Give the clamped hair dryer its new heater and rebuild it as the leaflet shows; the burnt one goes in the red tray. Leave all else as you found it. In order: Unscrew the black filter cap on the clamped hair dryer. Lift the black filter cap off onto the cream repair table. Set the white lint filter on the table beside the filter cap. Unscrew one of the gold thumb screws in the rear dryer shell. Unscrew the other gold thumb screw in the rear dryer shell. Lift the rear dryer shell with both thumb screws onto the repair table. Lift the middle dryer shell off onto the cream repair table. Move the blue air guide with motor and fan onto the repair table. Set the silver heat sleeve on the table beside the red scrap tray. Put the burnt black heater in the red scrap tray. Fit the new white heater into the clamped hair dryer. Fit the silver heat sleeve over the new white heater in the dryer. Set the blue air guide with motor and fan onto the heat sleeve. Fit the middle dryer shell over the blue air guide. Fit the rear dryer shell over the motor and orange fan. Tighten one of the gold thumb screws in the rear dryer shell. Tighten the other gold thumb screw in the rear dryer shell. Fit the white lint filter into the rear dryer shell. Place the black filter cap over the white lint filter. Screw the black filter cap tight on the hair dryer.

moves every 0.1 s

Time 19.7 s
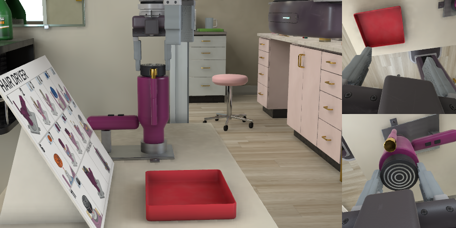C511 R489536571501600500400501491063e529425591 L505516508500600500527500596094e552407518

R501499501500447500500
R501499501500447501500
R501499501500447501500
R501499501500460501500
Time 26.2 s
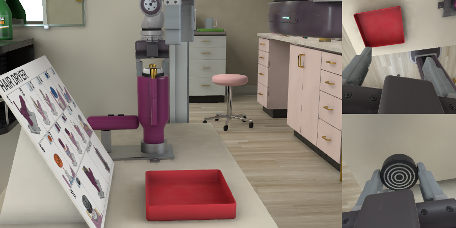C511 R487556621501600500400501500062e518436621 L505515508500600500528500596094e552407518

R500541521500518501500
R500541518500517501500
R500539514501517501500e486535510 Le499502500
R500535509501518501500
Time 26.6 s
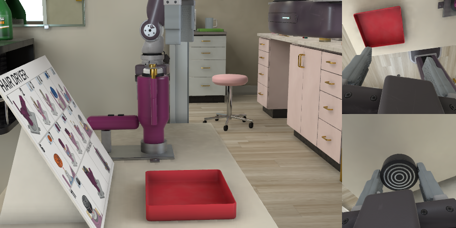C511 R487574629501600500404501526062e513452627 L505515508500600500528500596094e552407518

R501527504500518501500
R501517501500516501500
R501508500500509500500
R500502500500503500500
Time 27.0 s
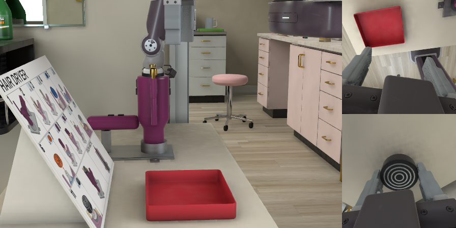C511 R487583630500600500412501547062e511460628 L505515508500600500528500596094e552407518

R500499500
hold
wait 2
R501499499
hold
